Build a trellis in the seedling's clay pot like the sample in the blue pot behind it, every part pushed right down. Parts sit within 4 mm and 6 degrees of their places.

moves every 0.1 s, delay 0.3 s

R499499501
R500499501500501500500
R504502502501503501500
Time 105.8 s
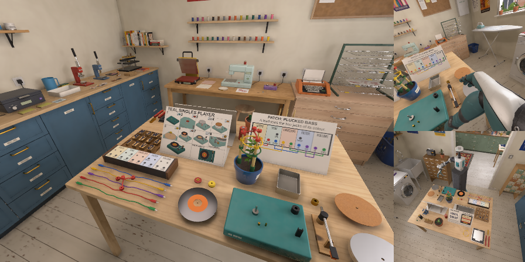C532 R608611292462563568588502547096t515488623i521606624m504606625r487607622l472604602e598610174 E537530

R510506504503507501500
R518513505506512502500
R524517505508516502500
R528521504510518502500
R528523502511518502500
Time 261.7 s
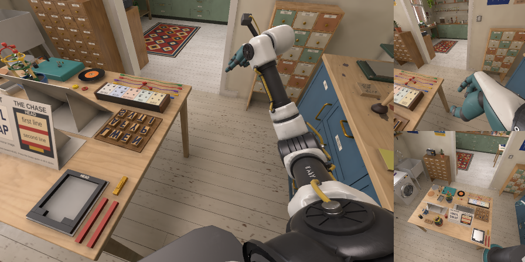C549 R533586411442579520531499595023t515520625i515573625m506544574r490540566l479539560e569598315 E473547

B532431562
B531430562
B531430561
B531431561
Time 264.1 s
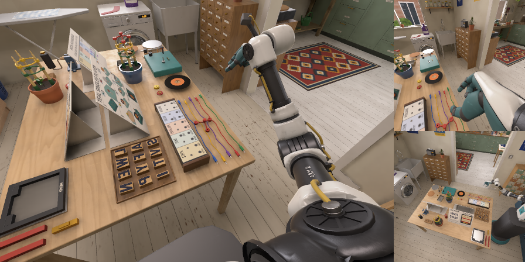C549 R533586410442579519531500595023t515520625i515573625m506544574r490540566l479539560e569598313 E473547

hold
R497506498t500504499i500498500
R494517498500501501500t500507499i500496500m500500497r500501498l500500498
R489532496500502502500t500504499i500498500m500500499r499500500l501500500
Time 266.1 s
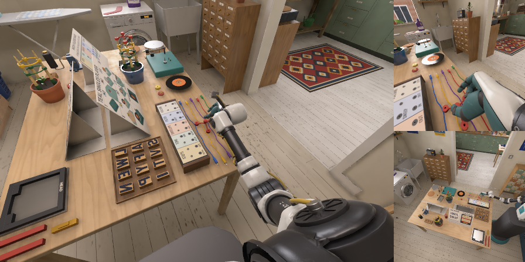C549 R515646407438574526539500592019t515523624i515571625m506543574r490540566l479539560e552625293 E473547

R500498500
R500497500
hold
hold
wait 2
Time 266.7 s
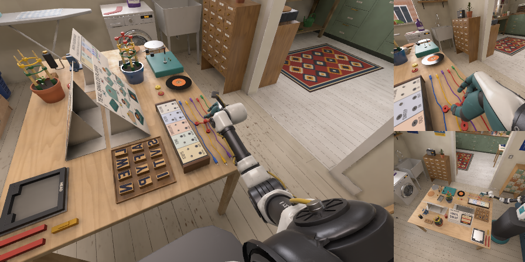C549 R515646407438574526539500592019t515523624i515571625m506543574r490540566l479539560e552625293 E473547

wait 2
R500505498500500501500t500503500i500498500
R499512498t500507499i500493499m500500497r500500498l500500498
R498516498t500502500i500498500m500500499r499500500l501500500
R497515499t500499500m500500501r500500501
R497514499t500497501r500500501l500500501
R497514500
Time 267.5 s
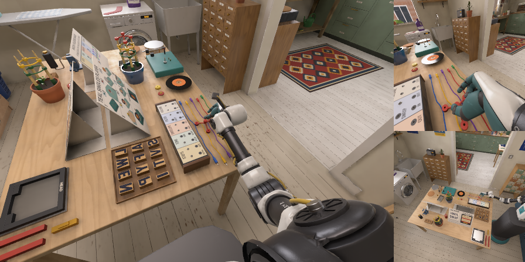C549 R515650407437573526539500592013t515527624i515567625m506543572r490540565l478539559e551625292 E473547

R497515500
R497514500
R498508499
R499502499
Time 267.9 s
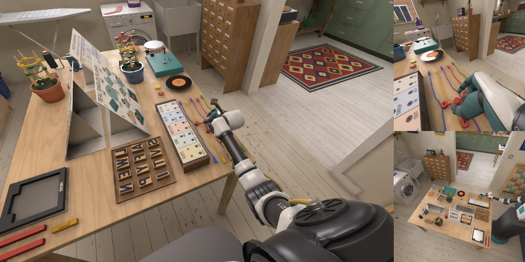C549 R514656407437573526539500592017t515524625i516569625m506543574r490540566l478539560e549626292 E473547

hold
hold
hold
Rt500507500i499496500
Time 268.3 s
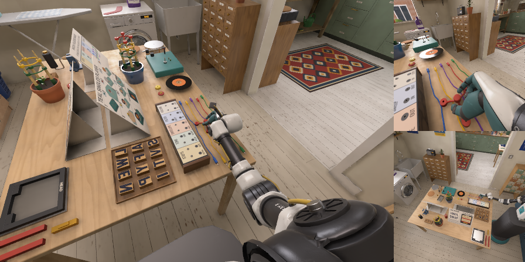C549 R513660407437573526539500592017t515524625i516569625m506543574r490540566l478539560e548626292 E473547

hold
Rt500506500i500495500
Rt500505500i501495500
Rt500505500i501495500
Rt500502499i500498499
Rt500506498i500494498m500500499r500500499l501500499
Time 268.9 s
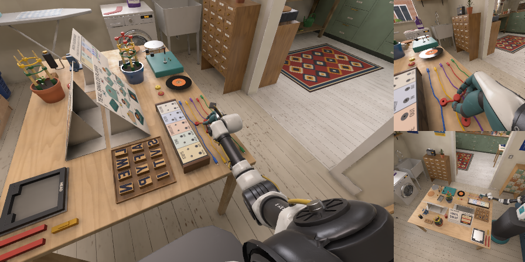C549 R513660407438573526539500592008t515531625i515565626m506543574r490540566l478539560e548626292 E473547

Rt501509497i501491497m500500497r500500497l501500497
hold
Rm500500497r500500497l501500497
Rm500500497r500500497
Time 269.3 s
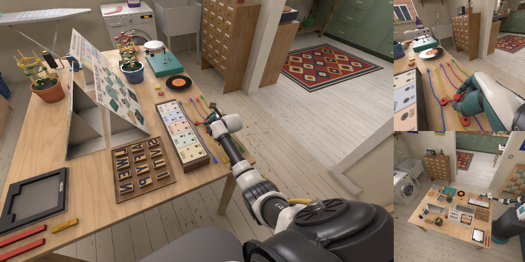C549 R513660407438573526539500592006t515532625i515563625m506544574r490540566l479539559e548626292 E473547

Rm500500497r500500497l501500498
Rm500500497r500500497l500500498
R499497499
R499490499m500500497r500501497l500500498
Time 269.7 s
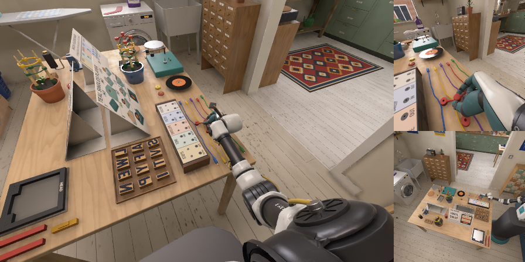C549 R513660407438573526539500592005t515533624i515563625m506544569r490540561l479539555e548626292 E473547

R499481499
R500473499m500500497l500501498
R500468498
R500460498m500501498r499501499l500501499
R501451499500501500500
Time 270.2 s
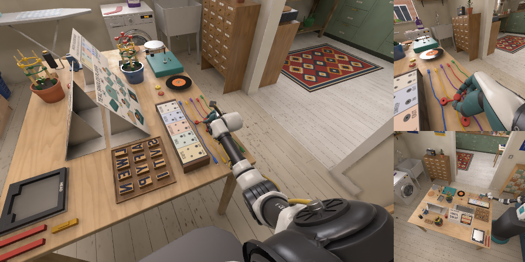C549 R513655407438574526539500592005t515533624i515563625m506544566r490541558l479539553e549626292 E473547

R502444499500503500500
R503442499500504500500r500501499l500501499
R506440499501506500500
R508441500500508500500
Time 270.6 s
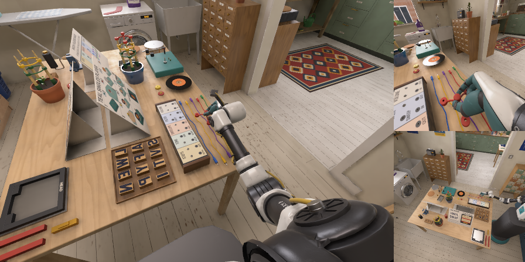C549 R514639407438573527540500591006t515533624i515563625m507545563r490542557l478540551e552623295 E473547

R511440500500510500500
R512441500500511500500
R515442500500514500500
R516442500500516499500
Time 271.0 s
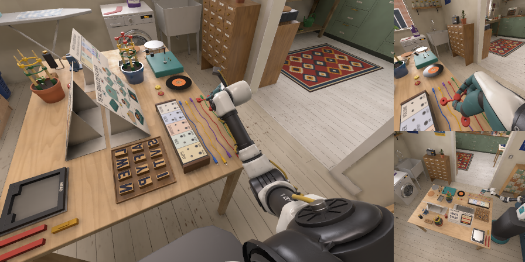C549 R517616408441573533549500587006t515533624i515563625m507545563r490542556l478541551e552618302 E473547

R518443500500517499500
R518446500500518500500
R519452501500518500500
R517457501500517500500
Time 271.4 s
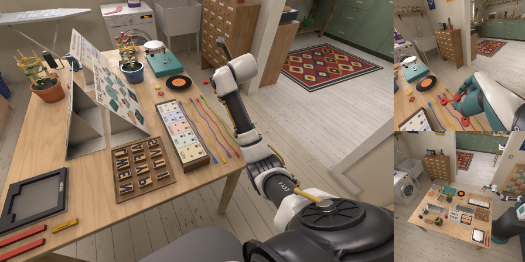C549 R523594409449574544565500576006t515533624i515563625m507545563r490542556l478541551e547611311 E473547

R513467500500513499500
R509477499500509499500
R504488499500505500500
hold
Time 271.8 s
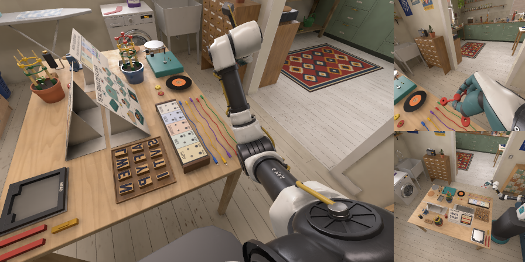C549 R532575410460573555581500558006t515533624i515563625m507545563r490542556l478541551e540602319 E473547

hold
hold
hold
hold
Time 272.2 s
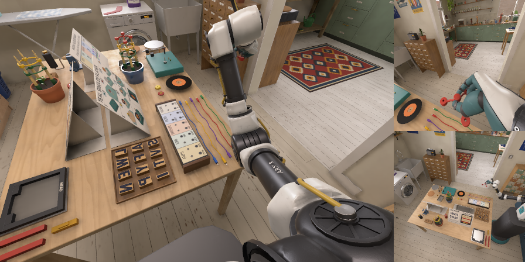C549 R533572410464574557585501553006t515533624i515563625m507545563r490542556l478541551e538600320 E473547

R499499498
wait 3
B500501500
B501505500
B501511499
